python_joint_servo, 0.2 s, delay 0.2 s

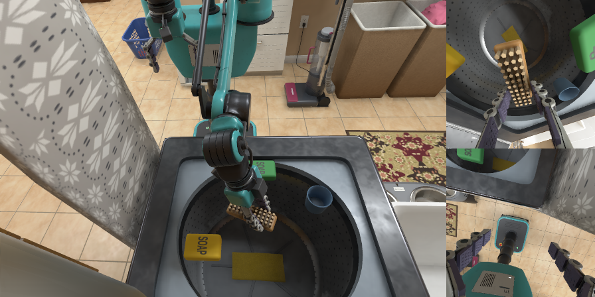R joints -18 14 135 0 90 18, 432 -52 229, 0 0 -100, 0 -100 0, 116. L joints -6 79 118 -19 84 -106, 800 185 39, 13 32 -94, -92 39 0, 43. Torso joints 341. Camera 1040 142 629, -61 -9 -79, -5 100 -7
right.servo_j([-0.308, 0.238, 2.348, -0.001, 1.567, 0.306])
right.gripper.move(0.116)
left.servo_j([-0.101, 1.387, 2.062, -0.337, 1.466, -1.850])
left.gripper.move(0.043)
torso.move(0.341)

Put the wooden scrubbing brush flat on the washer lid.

right.servo_j([-0.355, 0.258, 2.386, -0.013, 1.390, 0.088])
right.gripper.move(0.108)
left.servo_j([-0.014, 1.236, 2.001, -0.093, 1.533, -1.845])
left.gripper.move(0.032)
